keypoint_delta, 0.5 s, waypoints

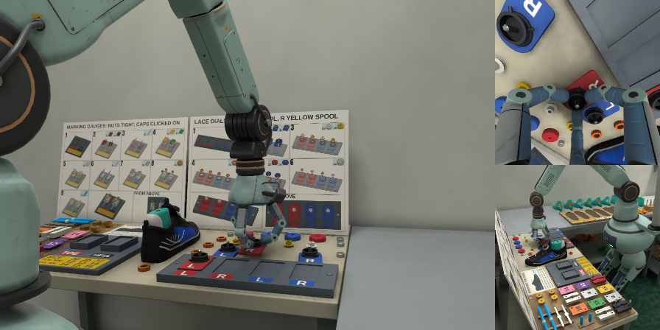R 4 244 783, 1 100 0, -99 1 -10, 26, tips 0 -22 132, 18 10 132, -18 10 132. Base. Camera 265, 0 10 100, 100 4 0

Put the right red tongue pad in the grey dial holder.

R469474426486501499516500501t500503498i495498498m504498498 B500500500
